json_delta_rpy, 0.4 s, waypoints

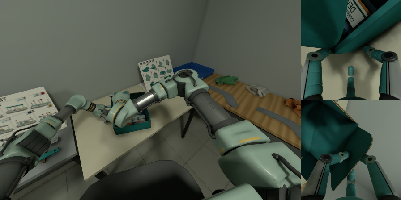R 602 20 1058, 95 -1 -30, 30 0 95, 3, tips 0 -13 145, 6 4 146, -6 4 146. L 656 126 840, 11 -60 -79, -97 10 -21, 71, tips 0 43 147, 37 -22 147, -38 -21 147. Base. Camera 108 -20 1414, 74 -19 -65, -25 -97 0

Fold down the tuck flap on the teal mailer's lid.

{"right": {"position": {"x": -10.4, "y": 0.3, "z": -37.9}, "rotation": {"roll": 0.0, "pitch": -6.5, "yaw": 0.1}, "grip": 0.00, "thumb": {"thumb_x": 0.0, "thumb_y": 2.9, "thumb_z": -1.2}, "index": {"index_x": -7.6, "index_y": -5.6, "index_z": -5.1}, "middle": {"middle_x": 8.5, "middle_y": -5.5, "middle_z": -5.0}}, "left": {"position": {"x": 0.4, "y": -0.2, "z": -0.4}, "thumb": {"thumb_x": 0.0, "thumb_y": -0.3, "thumb_z": -0.1}, "index": {"index_x": 0.1, "index_y": -0.1, "index_z": 0.0}, "middle": {"middle_x": -0.2, "middle_y": 0.0, "middle_z": 0.0}}, "base": {"forward": 0.1, "left": -0.1, "turn_left": 0.0}}
